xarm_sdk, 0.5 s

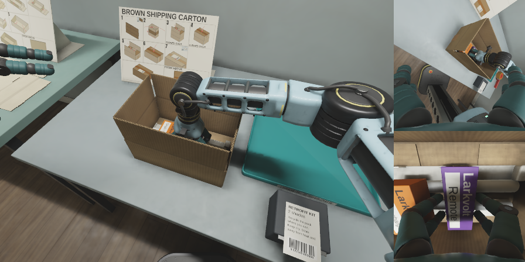R 463 21 51, 0 0 -100, -33 -94 0, 56, tips 19 -36 131, 19 37 131, -19 36 131, -19 -36 131. L 371 302 330, 33 -47 -82, 28 -78 56, 112, tips 19 87 118, 19 -86 119, -19 -88 118, -19 88 118. Base. Head 0 52. Camera 128 2 547, 62 0 -79, 0 -100 0
right.set_servo_cartesian([462.6, 21.3, 50.9, 179.9, -0.1, -19.4])
right.set_gripper_position(429)
right.move_thumb(18.8, -36.1, 130.6)
right.move_index(18.6, 36.6, 131.1)
right.move_middle(-18.6, 36.4, 131.1)
right.move_ring(-18.6, -35.7, 131.1)
left.set_servo_cartesian([371.3, 301.5, 330.0, 145.8, -7.2, 24.7])
left.set_gripper_position(850)
left.move_thumb(18.5, 86.8, 118.3)
left.move_index(18.6, -86.4, 118.5)
left.move_middle(-18.6, -87.7, 118.1)
left.move_ring(-18.6, 87.7, 118.1)
base.move(0.0, 0.0, 0.0)
head.move(-0.1, 51.7)

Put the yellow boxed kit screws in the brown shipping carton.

right.set_servo_cartesian([462.6, 21.4, 104.9, 179.8, -0.1, -19.4])
right.set_gripper_position(438)
right.move_thumb(18.8, -37.1, 131.4)
right.move_index(18.6, 38.0, 131.2)
right.move_middle(-18.6, 37.8, 131.2)
right.move_ring(-18.6, -36.9, 131.1)
left.set_servo_cartesian([371.4, 301.6, 330.0, 145.8, -7.2, 24.7])
left.move_thumb(18.5, 87.4, 117.8)
left.move_index(18.6, -88.0, 118.2)
left.move_middle(-18.6, -88.0, 117.9)
left.move_ring(-18.6, 88.0, 117.9)
base.move(0.1, 0.2, 0.0)
